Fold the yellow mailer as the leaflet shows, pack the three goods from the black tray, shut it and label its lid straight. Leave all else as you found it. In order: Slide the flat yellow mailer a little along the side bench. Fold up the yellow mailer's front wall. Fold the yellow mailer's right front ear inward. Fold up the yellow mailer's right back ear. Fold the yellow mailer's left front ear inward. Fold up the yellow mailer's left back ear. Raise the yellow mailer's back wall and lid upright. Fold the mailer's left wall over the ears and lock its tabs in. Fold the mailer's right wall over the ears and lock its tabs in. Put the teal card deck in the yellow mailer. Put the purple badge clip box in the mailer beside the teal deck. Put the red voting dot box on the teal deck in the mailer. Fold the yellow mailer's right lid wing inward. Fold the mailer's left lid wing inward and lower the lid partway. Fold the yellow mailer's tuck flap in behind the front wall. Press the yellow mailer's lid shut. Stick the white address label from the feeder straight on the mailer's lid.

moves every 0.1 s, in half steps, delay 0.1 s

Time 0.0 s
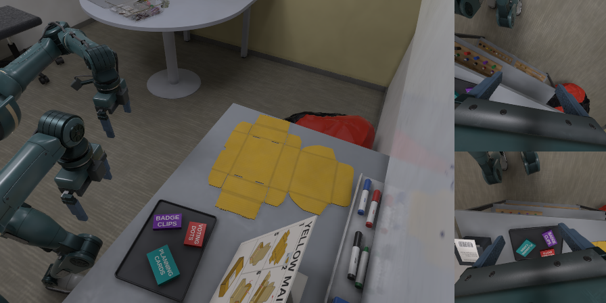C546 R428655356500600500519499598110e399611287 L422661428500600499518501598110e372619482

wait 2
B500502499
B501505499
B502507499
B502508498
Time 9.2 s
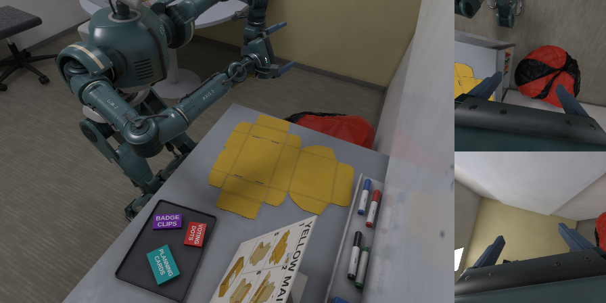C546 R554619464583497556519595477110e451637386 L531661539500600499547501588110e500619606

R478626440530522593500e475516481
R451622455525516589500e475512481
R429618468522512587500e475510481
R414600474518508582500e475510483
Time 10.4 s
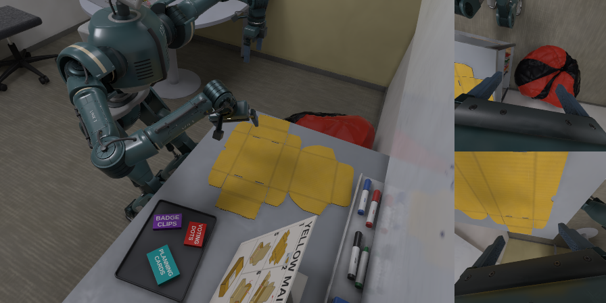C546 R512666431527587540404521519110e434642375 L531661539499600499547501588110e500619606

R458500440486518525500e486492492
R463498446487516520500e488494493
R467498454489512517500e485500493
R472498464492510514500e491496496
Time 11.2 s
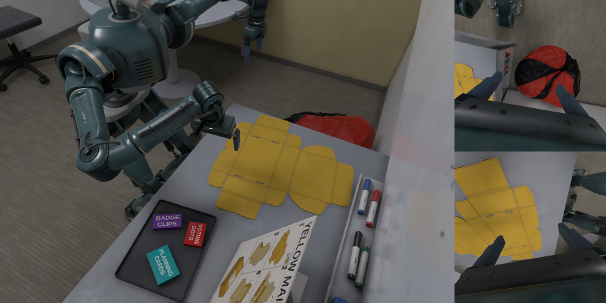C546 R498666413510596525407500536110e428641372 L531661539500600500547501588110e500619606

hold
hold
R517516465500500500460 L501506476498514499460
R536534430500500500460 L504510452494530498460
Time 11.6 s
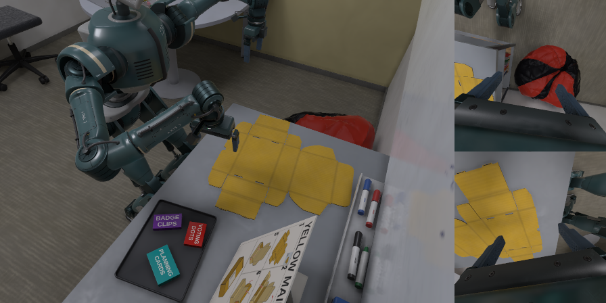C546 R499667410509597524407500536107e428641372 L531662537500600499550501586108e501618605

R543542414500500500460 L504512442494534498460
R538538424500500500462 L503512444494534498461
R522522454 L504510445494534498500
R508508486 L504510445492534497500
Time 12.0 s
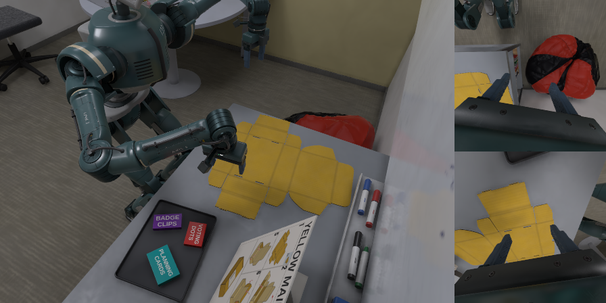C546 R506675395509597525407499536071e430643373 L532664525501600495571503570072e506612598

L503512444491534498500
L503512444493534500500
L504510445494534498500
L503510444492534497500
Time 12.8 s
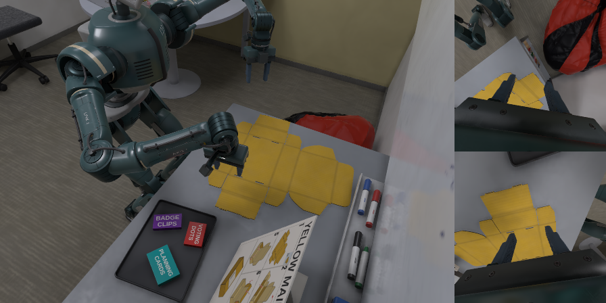C546 R507675395509597524407500536060e430643373 L534669500499599484597505525060e517607581

L503510444494534498500
L503512444492534497500
L503512444492534497500
L504510445494534498500
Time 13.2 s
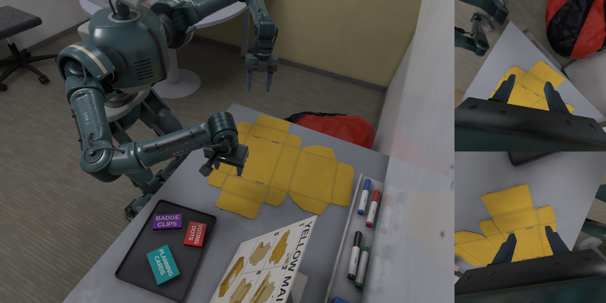C546 R506675395509597524407500536060e430643373 L535672488496598480600503498060e522608571

L504510445494534498500e516502452
L503512444491532498500e514504455
L503510444491532498500e514508455
L503510450494532498500
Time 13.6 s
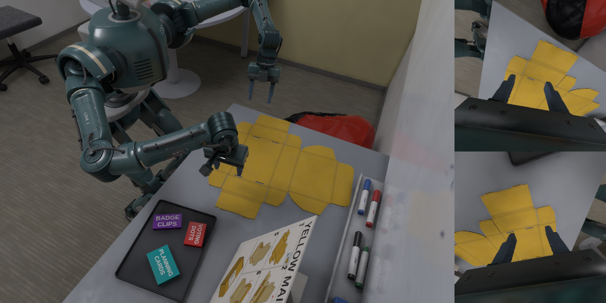C546 R507675395509597524407500536060e430643373 L536674475492597476596501472060e526609561

L500506470497520498500
hold
hold
L502500501
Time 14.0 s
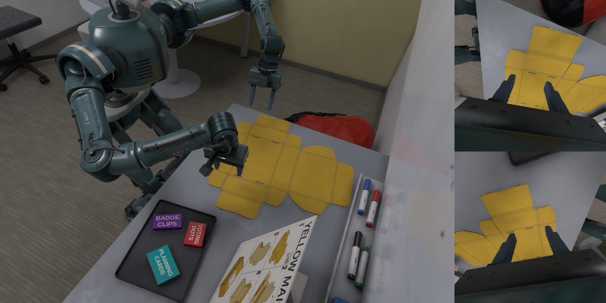C546 R507675395509597524407500536060e430643373 L536675472491597476593500464060e527610557

hold
hold
R520508533504500498540
R541516564507500498500
R549522578507500498500
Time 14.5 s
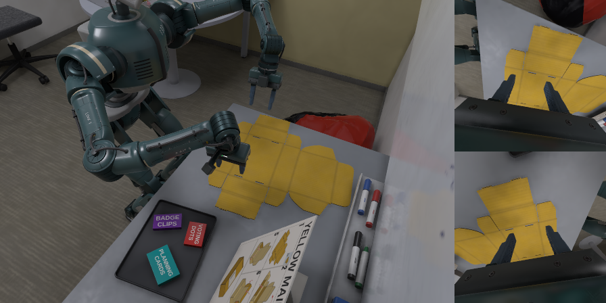C546 R511676402510596527407500536071e434644376 L536675472491597476593500464060e527610557

R546524575508500496500
R544528574509500494500
R544532571510500497500
R544538571510500497500
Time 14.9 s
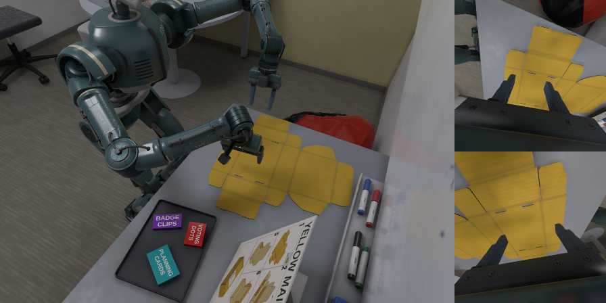C546 R521683418512594533407499536100e444649383 L536675472491597476593500464060e527610557

R539544568508500496500e530520530
R531554561508500496500
R526560552508500496500
R514560531505500496500
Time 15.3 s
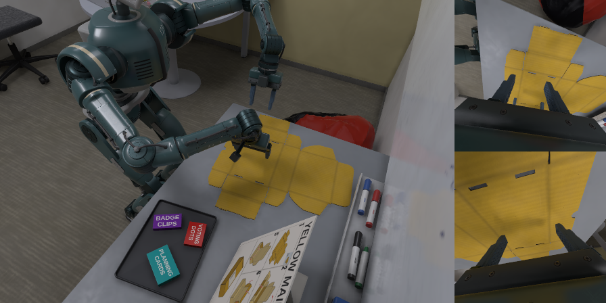C546 R528695432514591539407499536100e449655390 L536675472491597476593500464060e527610557

R504552511 L504500501
R500530500 L521502509496504502500
R500524500 L539508515491506506500
R498524509499504502500 L550514513490506507500
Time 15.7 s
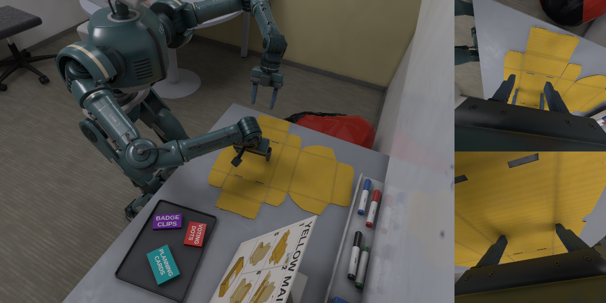C546 R529699433515590540406500535100e449658391 L540675474489596473592500462060e527612559

R494524521499508502500 L552514502489508504500
R490524540499512502500 L542514484489508504500
R486522555500514500500 L533518470489508504500e508518473
R484522563500516500500 L520518457489508504500
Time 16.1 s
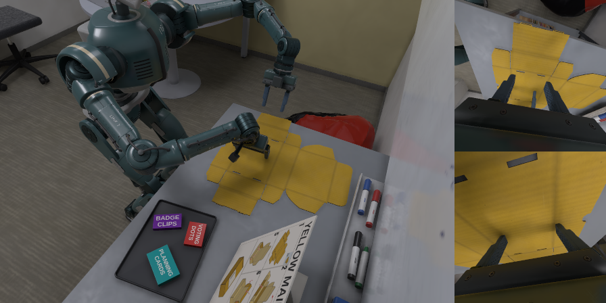C546 R528699440518591538409500542099e449659391 L550678471483593466590500456060e529618557

R485522562500516500500 L508514456491506506500
R487522550500514500500 L503508470
R490522536
R493522522499504502500 L503502500498500499500
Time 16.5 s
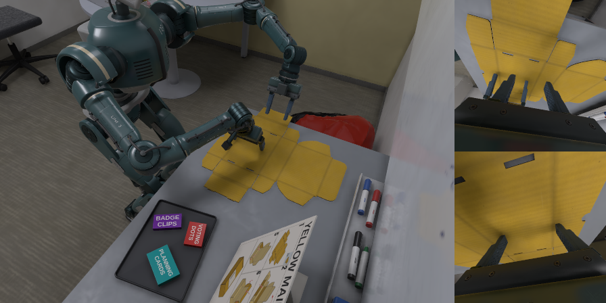C546 R526699449522590537413500550100e449661393 L551680465480591463589500454060e530620552

hold
hold
L500500500
hold
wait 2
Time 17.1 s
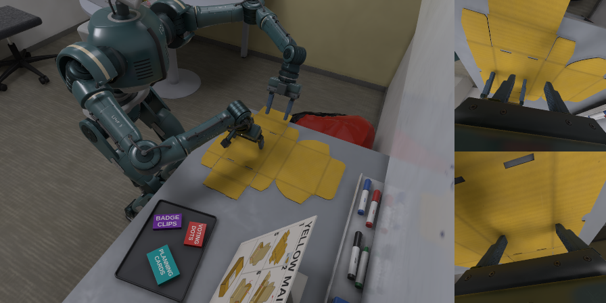C546 R526699450522591536414500550100e449661393 L551680465481591462589500454060e530621552

hold
L503502500
hold
L503502500
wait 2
R496490505500502500460 L488514466500502500500
R491462506500502500460 L475528433
R460456510500500500460 L470538424502502501500e501512433
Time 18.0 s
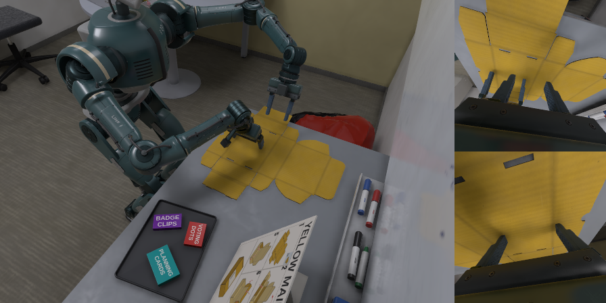C546 R525697451521591536414500551094e450660393 L549683460480591462588500453060e530622546

R420474519500498500460 L471544433500502500500e500518434
R403494524500498500460 L474558442500502500500e497524442
R402504526500498500460e453510469 L478568453500502500500
R406516531502498501460 L488564473498502499500
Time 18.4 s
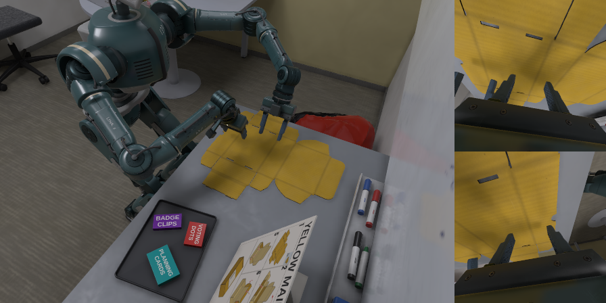C546 R508692455522591536413500550058e440661386 L543694446479591464587500451060e530627532

R419528534502498501460 L496554492
R450540522499498502460 L502532501
R485544506499500502465 L500530503
R501530498
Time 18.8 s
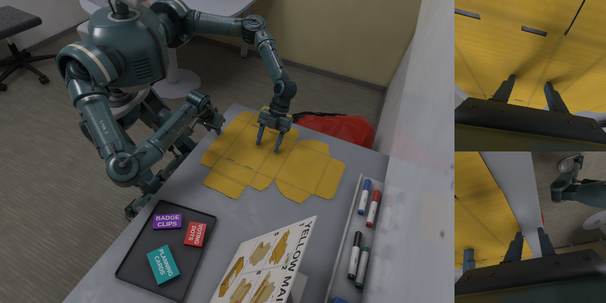C546 R494699460521591536413501549022e434666385 L542700443479590462587500451060e529630531

hold
hold
hold
hold
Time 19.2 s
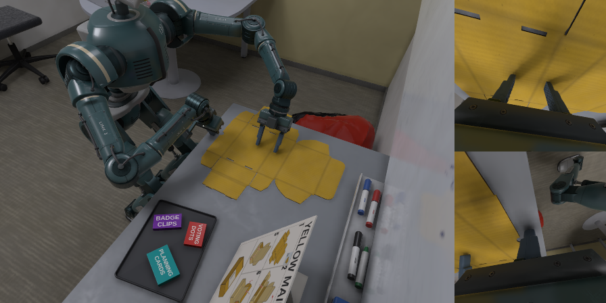C546 R493700460521591537413500549000e434666384 L542700443479590462587500451060e529631531

R513508493 L500532503
R520504490500500500500 L500534503
R529502485
R529502485 L500536503
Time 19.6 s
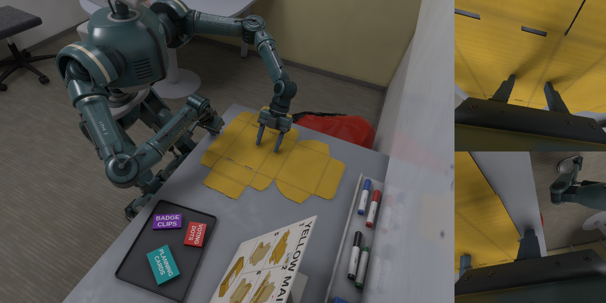C546 R495700459521591537413500549000e435665385 L542700443479590462587500451060e529631531

R520500490
R515496494
R515492494
R515488494
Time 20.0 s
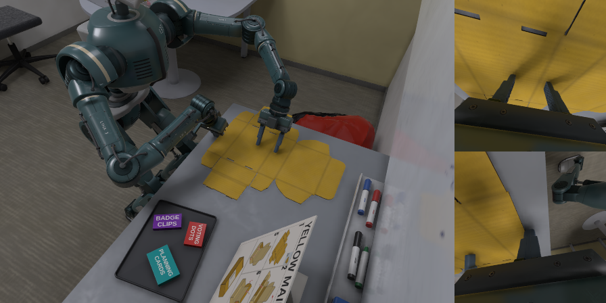C546 R497699458520591537413499549000e436665385 L543700443479590462587500451059e529631531

R513484493
R516482492
R517478491
R521472489
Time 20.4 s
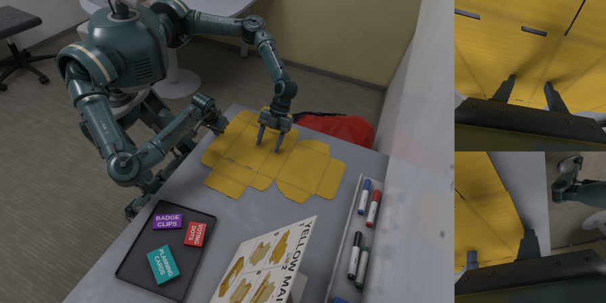C546 R497696458519591537413498549000e437663385 L543700443479590462587500451059e529631531

R525468487
R532468484
R539470479
R541476479
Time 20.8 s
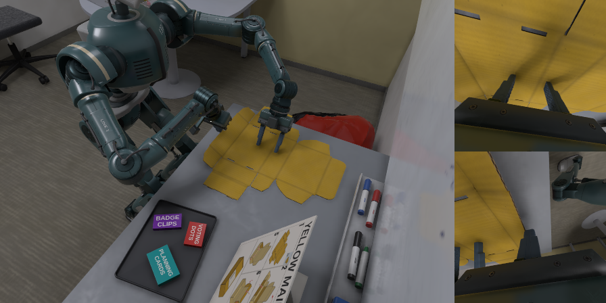C546 R501690456519591538413498549000e440660385 L543700443479590462587499451059e529631531

R531490483
hold
hold
hold
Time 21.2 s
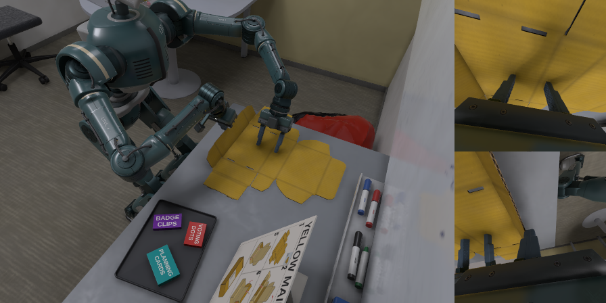C546 R504686454520591538413499549000e441659385 L543700443479590462587499451059e529631531

R536506482498502499500
R560506468
R562514465
R550518470
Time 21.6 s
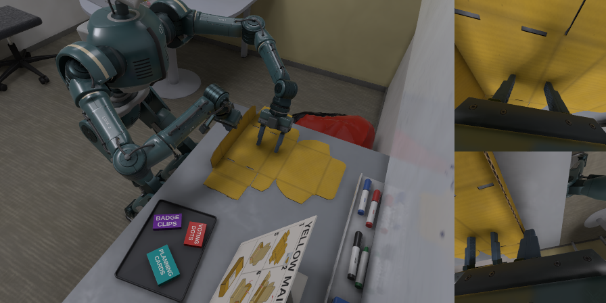C546 R511687451520591537413499549000e444658386 L543700443479590462587500451059e529631531

R542526474
R536534480
R527536485
R519536489
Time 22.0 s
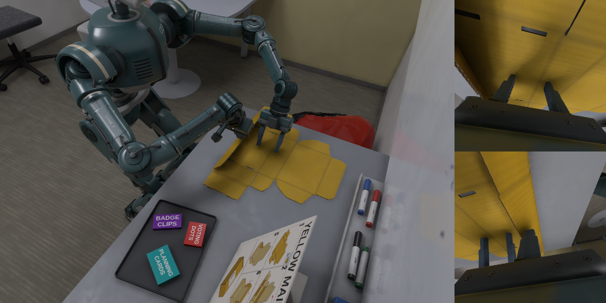C546 R519691446521590537413500549000e445659388 L543700443479590462587500451059e529631531

R514532491
R509524494
R493502502
R475478513
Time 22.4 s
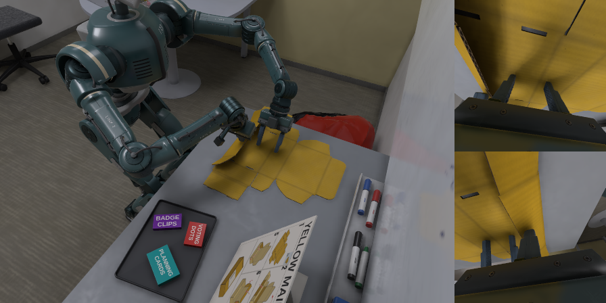C546 R520692446521590537413500549000e445659388 L543700443479590462587499451059e529631531

R453474525
R441480528499500502540e482492481
R432498503490500507540
R425510476480500513540
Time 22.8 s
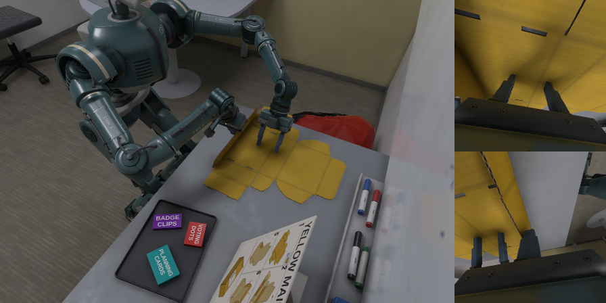C546 R508687451520591535413501549003e441657384 L543700443479590462587500451059e529631531

R426516459476500515540
R426516451476498515534
R430512447476498515500
R433510443475500516500
